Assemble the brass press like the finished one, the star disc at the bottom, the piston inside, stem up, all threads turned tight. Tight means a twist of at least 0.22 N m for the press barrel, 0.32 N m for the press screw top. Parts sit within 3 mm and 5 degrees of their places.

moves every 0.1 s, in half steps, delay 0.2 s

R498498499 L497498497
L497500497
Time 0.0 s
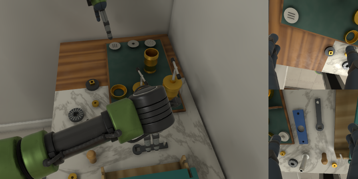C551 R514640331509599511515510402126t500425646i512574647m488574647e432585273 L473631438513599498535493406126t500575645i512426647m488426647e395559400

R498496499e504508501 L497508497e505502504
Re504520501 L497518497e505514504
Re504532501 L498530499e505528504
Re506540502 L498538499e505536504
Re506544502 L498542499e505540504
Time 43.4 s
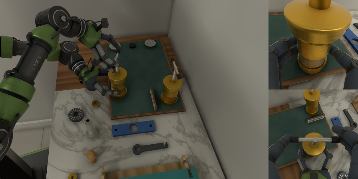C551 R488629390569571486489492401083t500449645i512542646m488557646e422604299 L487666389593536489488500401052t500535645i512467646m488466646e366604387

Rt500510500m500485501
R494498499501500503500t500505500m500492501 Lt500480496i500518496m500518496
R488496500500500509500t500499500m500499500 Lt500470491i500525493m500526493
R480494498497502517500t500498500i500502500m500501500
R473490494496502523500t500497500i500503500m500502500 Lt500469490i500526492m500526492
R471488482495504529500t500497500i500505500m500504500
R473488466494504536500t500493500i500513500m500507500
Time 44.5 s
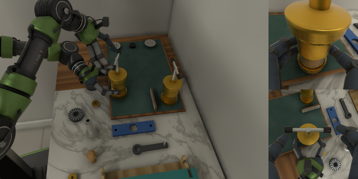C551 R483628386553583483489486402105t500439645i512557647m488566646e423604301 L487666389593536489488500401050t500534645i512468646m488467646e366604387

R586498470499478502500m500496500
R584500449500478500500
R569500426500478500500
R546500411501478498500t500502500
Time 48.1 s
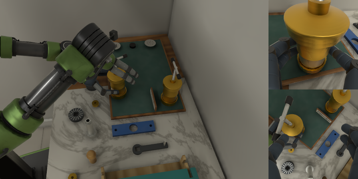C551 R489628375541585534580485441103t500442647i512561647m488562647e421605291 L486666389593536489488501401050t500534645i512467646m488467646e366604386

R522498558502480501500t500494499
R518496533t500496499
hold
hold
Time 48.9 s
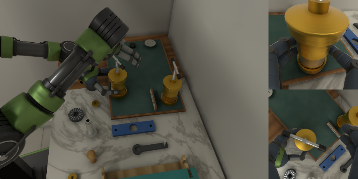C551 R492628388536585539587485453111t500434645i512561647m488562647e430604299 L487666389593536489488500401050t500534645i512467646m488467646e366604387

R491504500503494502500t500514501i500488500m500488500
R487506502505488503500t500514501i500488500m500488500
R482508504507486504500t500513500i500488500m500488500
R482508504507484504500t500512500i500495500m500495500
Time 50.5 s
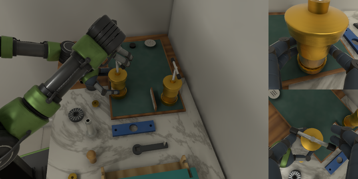C551 R488630389535584542585491448068t500457645i512542647m488541647e426604296 L487666389593536489488500401050t500534645i512467646m488467646e366604387

R497498501501554498500
R497498501503554499500
R497498501503554499500t500501500
R497498501503554499500
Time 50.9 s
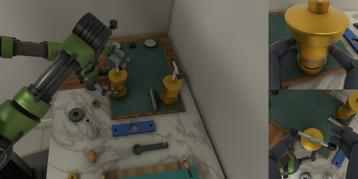C551 R488630390546584530565491425069t500456645i512542647m488541647e423605294 L487666389593536489488500401050t500534645i512467646m488467646e367604387

R497498501501554498500
R499498502500554500500
R499498502500554500500 L497498498501498498500
R499498502501552498500
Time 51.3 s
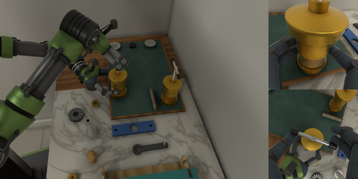C551 R488630389553584516542491410069t500456645i512542647m488543647e422605294 L487666389593536489488500401050t500534644i512467646m488466646e367604387

R498498499501548498500 Lt500472492
R498498499501538498500t500501501
hold
Rm500498500
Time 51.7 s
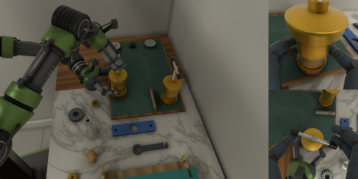C551 R488630389555583504522491403069t500456645i512542647m488543647e423605296 L487666389593536488487501401050t500534644i512467646m488466646e367604387

Rt500502500m500497499
hold
hold
hold
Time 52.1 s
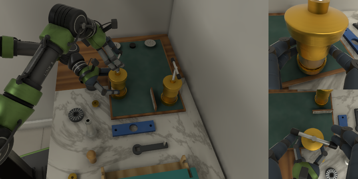C551 R488630389555583501515491402069t500457646i512542647m488543646e423605297 L487666389593536488487501401050t500534644i512467646m488466646e367604387

R498496495500504500500t500491500i500509500m500506500 L497500498t500485498i500514497m500515497
R496496491497504501500t500480500i500517500m500517500 L497502498t500499500i500500501m500501500
R494494485496504503500t500475499i500518500m500523499 L495510497503496502500t500501500i500499500m500499500
R494492483494504503500t500479498m500519499 L495518497507496504500t500502500i500497500m500497500
R494490478491502504500t500493499m500506500 L495528497512498507500t500503500i500497500m500497500
R494490478491502504500t500503500m500499500 L496532495514498508500t500508500i500492500m500492500
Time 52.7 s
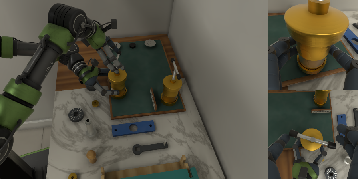C551 R488630388555584499514490402107t500436646i512558647m488561647e423605297 L487667389593536489488501401054t500536645i512465647m488464647e367604387

R496492482t500506501 L496532495514500508500t500513500i500485499m500487500
Rm500498500 L496528495512500507500i500488500m500489500
R497496494497500501500m500499500 L495520497509500505500i500493500m500494500
Rt500501500 L497512498
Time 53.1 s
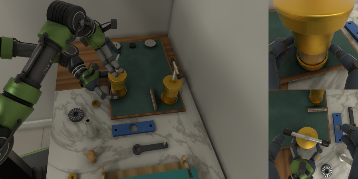C551 R487629385553585495514486402109t500436645i512561647m488563646e423605297 L486672388591541493488508401077t500547645i512452647m488453647e367604387

Lt500501501
hold
hold
hold
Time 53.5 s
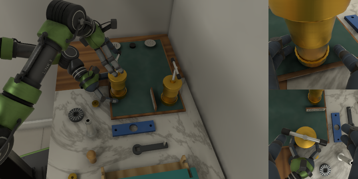C551 R487628385553585494514485402108t500437646i512561647m488562646e423604297 L486674388591542494488510401082t500550646i512451647m488451647e367604388

Lt500491500i500507500m500509500
Lt500489500m500518500
Lm500518500
Li500502500m500517500
Lt500497500m500518499
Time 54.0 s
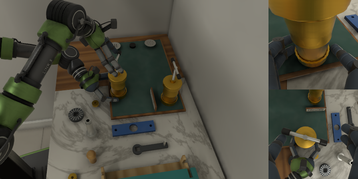C551 R487628385553585494514485402108t500437646i512561647m488562646e423604297 L486674389591542494489510401065t500541646i512457647m488460647e367604388

Lt500495499m500518498
Lt500493499
Lt500491498
Lt500490498
Lt500489498
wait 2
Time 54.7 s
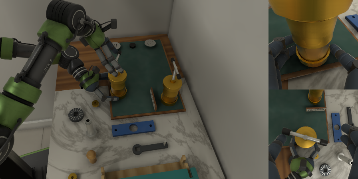C551 R487628385553585494514485402108t500437646i512561647m488562646e423604297 L486674389591542494489510401064t500539645i512457647m488461648e367604388

R517500498500494500500
R536500497500490500500
R562500487500486500500
R577500472500484500500
R577500449500482500500
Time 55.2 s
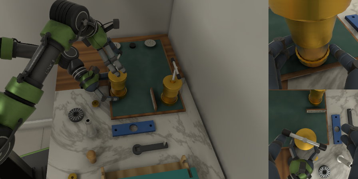C551 R491629385553585496518485403108t500436645i512561647m488562646e424604298 L486674388591542494489510401063t500539645i512457647m488461648e367604388

R567500430500482500500t500501500 L499498497500500500500
R541500415500482500500
R515500408500482500500
R485500412501482498500
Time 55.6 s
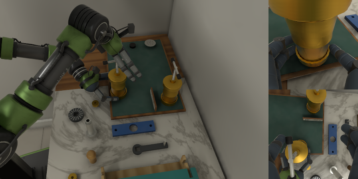C551 R502629377553585501527485405109t500436645i512561647m488562646e425605296 L486674388591542494488511401063t500539645i512457647m488461648e367604388

R462500421501482498500t500502501
R438500442500482500500
R424500464500482500500t500502501
R417500492498482499500t500502500
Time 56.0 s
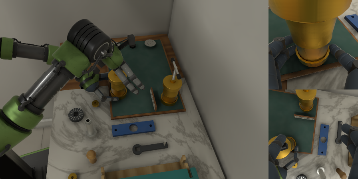C551 R499629365553585507536486408108t500437646i512561647m488562646e417605287 L486674388591542494488511401063t500539645i512457647m488461648e367604388

R418500520498482499500
R430498548498482499500
R446500568500482500500t500499500
R470500586500482500500t500498500
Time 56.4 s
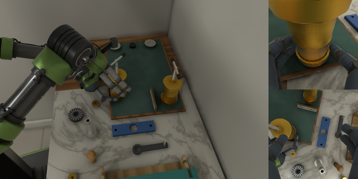C551 R486629367552584512545485412105t500440646i512561647m488562646e413605281 L486674388591542494488511401063t500539645i512457647m488461648e367604388

R494500593501482503500t500497499
R523498593500482500500t500496499
R549498585502480501500t500496499
R573498566502480501500
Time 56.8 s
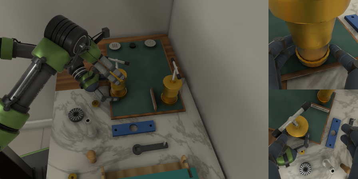C551 R484629379551585516552485416106t500439646i512561647m488562646e418605287 L486674388591542494488510401063t500539645i512457647m488461648e367604388

R590498544502482501500t500497499
R598498514500482500500t500498500
R596498488500482500500
R586498461500482500500t500501500
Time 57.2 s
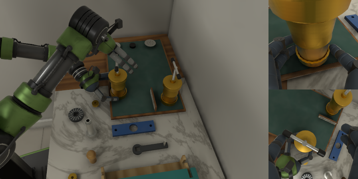C551 R496629388548585521560485422110t500435645i512561647m488562646e427604298 L486674388591542494488510401064t500539645i512457647m488461648e367604388

R571498439501482498500t500502501
R548500424501484498500t500503501
R523500414501484498500t500504501
R493500414500482500500
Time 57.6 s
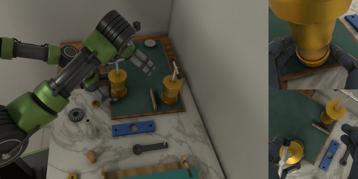C551 R508629381546585526568485428111t500434645i512561647m488562646e432603299 L486674388591542494488511401064t500540645i512457647m488461648e367604388

R466500421500482500500t500504501
R440500439498482499500
R424500460498482499500
R415500489498482499500t500501500
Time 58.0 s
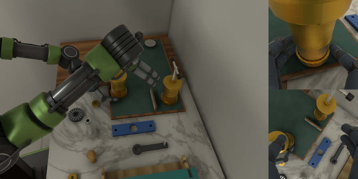C551 R506629369544585531574486434107t500438646i512561647m488562646e426605293 L486674388591542494488511401064t500539645i512457647m488461648e367604388

R415500516500482500500
R423500544500482500500t500499499
R438500566500482500500
R462500584500480500500t500497499
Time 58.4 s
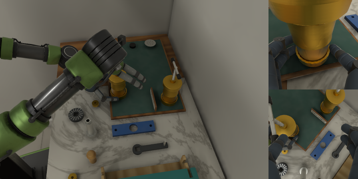C551 R492629370541585534580485442104t500440646i512561647m488562646e420605289 L486674388591542494488511401064t500539645i512457647m488461648e367604388

R487500593500480500500t500496499
R508498587500480500500t500496499
R520498571502482501500t500496499
R518498545t500497500
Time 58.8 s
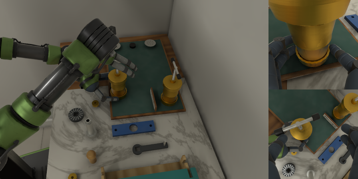C551 R490630382538585538585484450107t500438645i512561647m488562646e425605294 L486674388591542494488510401063t500539645i512457647m488461648e367604388

hold
R505498507500498500500
hold
Rt500501500
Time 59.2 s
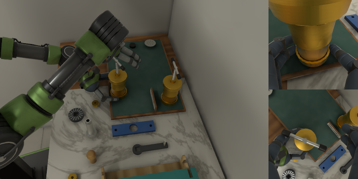C551 R492630388535585540588485454110t500435645i512561647m488562646e429604299 L486674388591542494488511401063t500539645i512457647m488461648e367604388

hold
Rt500502501
Rt500502501
R496500500502498501500t500510500i500492499m500491500 Lt500500501i500505500m500500499
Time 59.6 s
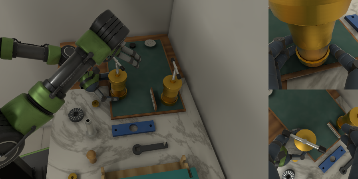C551 R492629388535585540588485454110t500435645i512561647m488562646e430604299 L486674388591542494488511401064t500539645i512457647m488461648e367604388

R491502500503494502500t500501500i500489500m500488500
R486506501506492506500t500499500i500489500m500488500 Li500505500
R481506501508490507500t500496500i500488500m500488500 Lt500499500i500505500m500500499
R480508503508490507500t500506500i500499500m500499500 Li500505500
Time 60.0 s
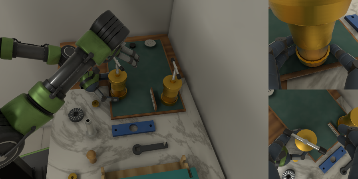C551 R491630388534584542589486456097t500438645i512552647m488552646e429604299 L486674388591542494488510401064t500541646i512461647m488459647e367604388

R480506503509488505500t500519501i500493500m500493500 Li500505500
R483506502t500507500 Lt500488499i500508499m500509499
Rt500509500i500495500m500495500 Lt500476494i500517496m500518497
R494500499502502501500t500502500m500497500 Lt500466490i500525494m500525495
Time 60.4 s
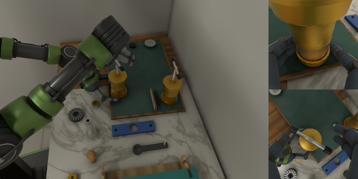C551 R488631389528584547592491461078t500448646i512543647m488544646e429604298 L486674388591542494488510401061t500540646i512464647m488460647e367604388

R497498498502506501500t500517499i500489499m500488499 Lt500468490
R498498499500512500500t500502500i500499500m500499500 Lt500468490i500527493m500527494
R497500501500518500500t500503499
R497500501500528500500t500499500
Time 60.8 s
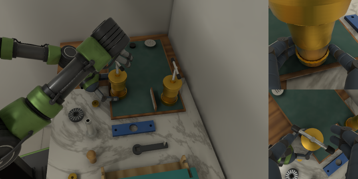C551 R488631389529583547590492458064t500457646i512538646m488538646e428604297 L486674388591542494489510401058t500538645i512464647m488461646e367604388

R497500501500538500500
R497498501500544500500
R497496501500548500500i500501500
R497498501500550500500
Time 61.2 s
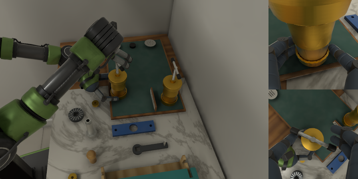C551 R488631389537584540581492442068t500456646i512541647m488541646e425605295 L486674388591542494488510401058t500538645i512464647m488461646e367604388

R497498501501552498500
R499498502501552498500
R499498502501552498500
R499498502500554500500
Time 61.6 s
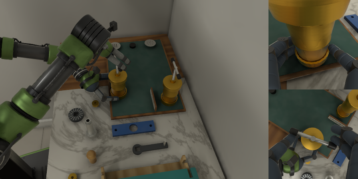C551 R488631389545584530566491425069t500456646i512542647m488542647e423605293 L486674388590542493488510401058t500537644i512463647m488460646e367604388

R497498501500554500500t500502500
R497498501503554499500
R500498500501552498500
R500500500501552498500
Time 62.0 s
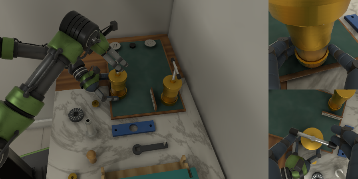C551 R488631389552584517543491410069t500456646i512542647m488542647e422605293 L487674388590542493488510401058t500536644i512464647m488459646e368604388

R500498500501554498500t500503500 Lt500471492i500528492m500529494
R498498499501552498500
R498498499501548498500
R498498499501536498500t500503500
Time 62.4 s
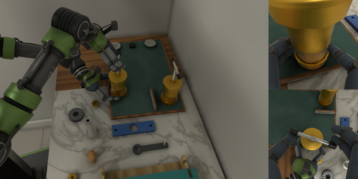C551 R488631389555584503519491402069t500456645i512542647m488543647e423605296 L487674388590542493487510401058t500536644i512464648m488459646e368604388

R500498500500524500500
Rm500498500
R499498497t500503500
Rm500497500
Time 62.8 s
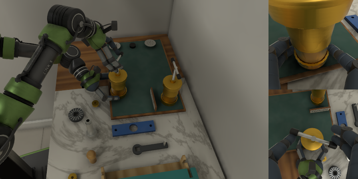C551 R488631389555584495505491401069t500457645i512542647m488544647e423604298 L487674388590542493487510401057t500536644i512464648m488459646e368604388

hold
Rm500496499
R499496497501500498500t500493501i500509500m500506500 Lt500485498i500514497m500515499
R499494497501490498500t500482501i500517500m500517500 L492502498t500500499i500499500m500501500
R499478490500486500500t500475500i500520500m500524499 Lt500502500i500499500m500499500
R497454480500488500500t500478498m500518499 Lt500502500i500498500m500497500
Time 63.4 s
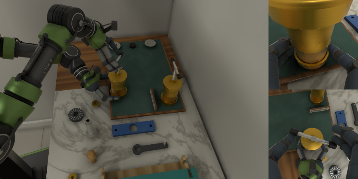C551 R488631389555583497507491401091t500446646i512553647m488554647e423604298 L486674388590542493488510401060t500538644i512462648m488458647e368604388

R493440450t500491498m500506499 L482490499t500503500i500497500m500497500
R486440410t500501500m500499500 L460474503t500508501i500491499m500493500
R480452372t500505500 L437448506500500504500t500517501i500482498m500485500
R476462351t500504501 L417424509497498514500t500523501i500477498m500479500
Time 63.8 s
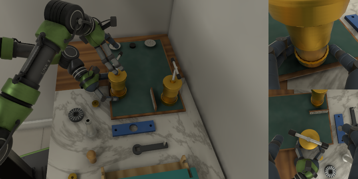C551 R488624384555584499511492401114t500432645i512563647m488564646e422605294 L485673389590542494488510401068t500541644i512458648m488454647e365603387

R477470357500500500500 L413404508494498527500i500483499m500486499
R482478382 L412392510491498536500i500492500m500494500
R487486417 L422396511492498539500i500498500
R494492453 L439410511492498535500
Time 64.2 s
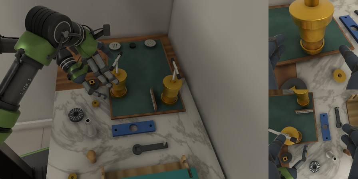C551 R485619362555584500511492401110t500436646i512563647m488564647e413604279 L472661390586551493488506401109t500563645i512437647m488436647e353600380

R498496478 L457436508495498525500m500501500
L476462505497498514500
hold
hold
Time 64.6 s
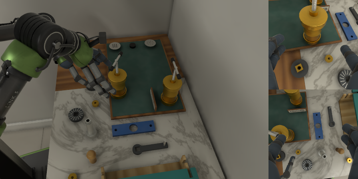C551 R484618357555584499511492401110t500436646i512563647m488564647e409604275 L464649391577564492488501401110t500564645i512437647m488437647e348597375

hold
hold
L498500499
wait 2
R499500502
hold
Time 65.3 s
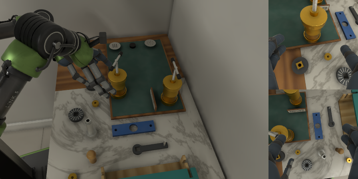C551 R484618357555584499511492401110t500436646i512563647m488564647e409604275 L463649391576564492489501401110t500564645i512437647m488437647e348597374

hold
hold
hold
hold
hold
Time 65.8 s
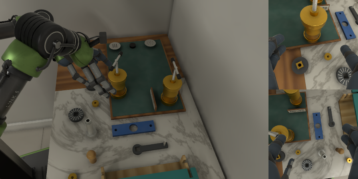C551 R484618357555584499511492401110t500436646i512563647m488564647e410604275 L463649391576564492489501401110t500564645i512437647m488437647e348597374

hold
hold
hold
hold
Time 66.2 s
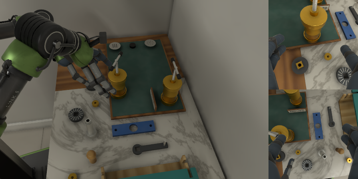C551 R484618357555584499511492401110t500436646i512563647m488564647e410604275 L463649391576564492489501401110t500564645i512437647m488437647e348597374

done
